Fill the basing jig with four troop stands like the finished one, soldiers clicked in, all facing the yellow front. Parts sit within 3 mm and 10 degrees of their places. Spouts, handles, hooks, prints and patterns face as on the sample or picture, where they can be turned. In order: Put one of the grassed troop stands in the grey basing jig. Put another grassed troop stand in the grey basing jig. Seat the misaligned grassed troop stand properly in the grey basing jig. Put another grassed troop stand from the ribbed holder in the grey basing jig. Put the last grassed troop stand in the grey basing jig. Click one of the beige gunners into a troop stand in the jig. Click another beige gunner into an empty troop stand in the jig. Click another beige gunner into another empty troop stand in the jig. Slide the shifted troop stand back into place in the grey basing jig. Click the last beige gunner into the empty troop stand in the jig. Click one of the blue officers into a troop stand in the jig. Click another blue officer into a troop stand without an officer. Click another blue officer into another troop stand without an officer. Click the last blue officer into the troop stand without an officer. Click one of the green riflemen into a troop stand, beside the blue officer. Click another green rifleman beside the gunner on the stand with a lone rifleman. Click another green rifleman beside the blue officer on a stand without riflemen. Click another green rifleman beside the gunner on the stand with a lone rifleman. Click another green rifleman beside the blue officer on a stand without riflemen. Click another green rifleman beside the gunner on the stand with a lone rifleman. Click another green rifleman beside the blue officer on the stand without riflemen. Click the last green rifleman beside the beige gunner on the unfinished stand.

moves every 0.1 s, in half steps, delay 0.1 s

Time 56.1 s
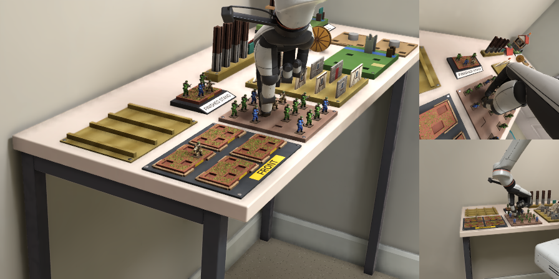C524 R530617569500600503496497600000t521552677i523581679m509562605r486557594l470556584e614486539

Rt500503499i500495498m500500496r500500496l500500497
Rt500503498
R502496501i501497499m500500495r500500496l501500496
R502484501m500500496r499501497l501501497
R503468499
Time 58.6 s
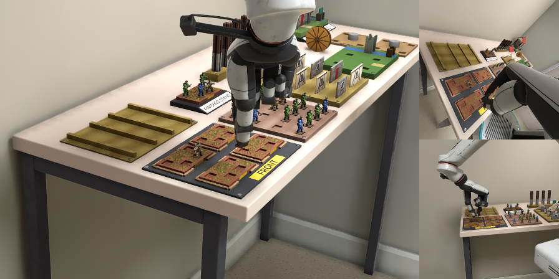C524 R516606507500600503497497600000t522551676i523580678m509562597r486558587l470557578e605497514

hold
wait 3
R503510499
R503524497
R503530499
R504530502
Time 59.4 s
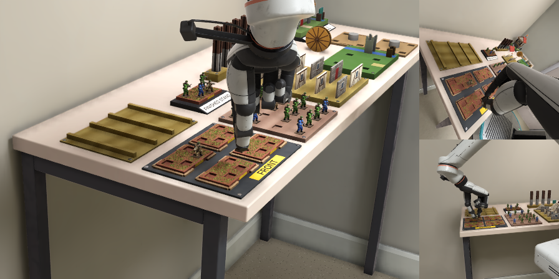C524 R516611507500600504497496600000t522551676i523580678m509562597r486558587l470557578e603499513

R504524502
R504516502
R502510501
R502506501
hold
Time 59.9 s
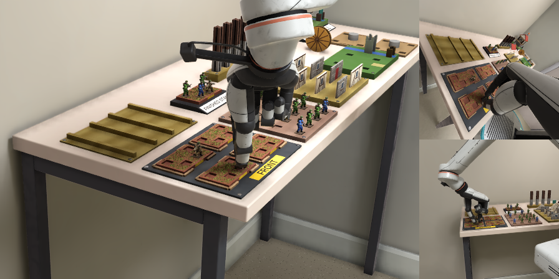C524 R517616507500600503497497600000t522551676i523580678m509562597r486558587l470557578e602500512

hold
hold
R501498503t501502500i500498500
Rt501500500i500499500
Rt500499500i500501500
R502498501t500498500i500502500
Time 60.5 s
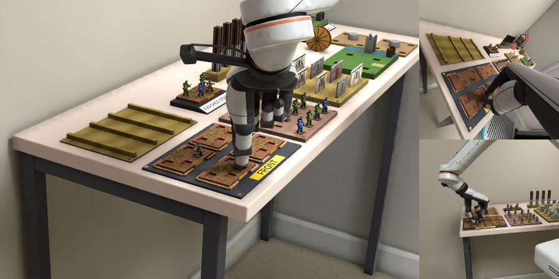C524 R517616507500600503497497600000t522551677i523580679m509562597r486558587l470557578e602500513

Rt500498500i500503500
Rt500497500i500503500
Ri499504500m500500503r500500503l500499502
hold
Rt499500500m500500503r500500503l500500502
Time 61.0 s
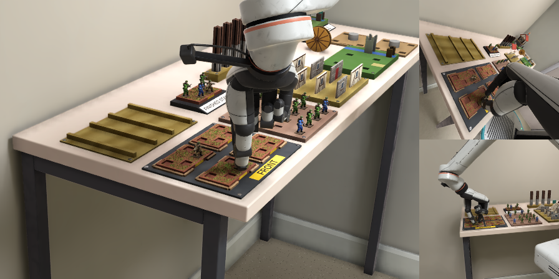C524 R517616507500600503497497600005t522547677i523584679m509562598r486558588l469556579e602500513

Rm500500503r500500503l501500502
R504492502498500499500m500500503r500500503l501500502
R503480503494500499500m500500503r500500503l501500502
R503478503493498501500t500505500i500493500m500500504r500499502l501499503
R505488504
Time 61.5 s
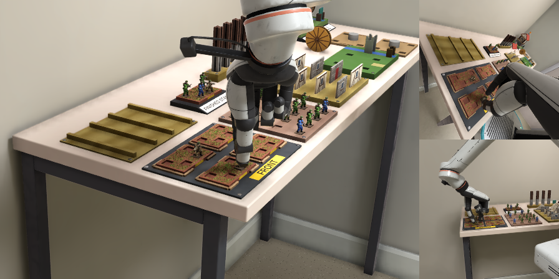C524 R517613507500600500496500600004t521548677i522585679m509562604r486558593l470556583e604498514

Rt500505500i501492499
R502500501t500505500i501492499
R502500501t500504500
R504502502t500504500
R504504502t500502499m500500499
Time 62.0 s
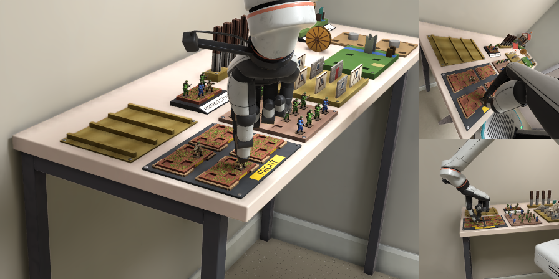C524 R517614507500600500496500600000t521554677i523575679m509562606r486557594l470555585e604498514

R504510502t501503499i501496499m500500496r500501497l500501497
R505510503m500499495r500500496l501500496
Rm500500495r500500496l501500496
R504504502m500500496r500500496l500501497
hold
